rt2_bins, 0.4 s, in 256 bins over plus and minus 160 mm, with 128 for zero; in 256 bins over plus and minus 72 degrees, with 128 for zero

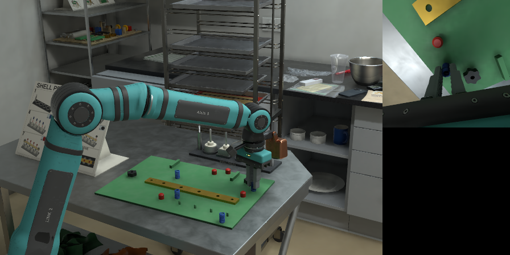R 799 -126 35, 0 0 -100, -15 99 0, 15. Camera -188 -1311 799, 50 79 -35, 84 -55 -3

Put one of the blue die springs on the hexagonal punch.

0 128 128 135 128 128 128 255
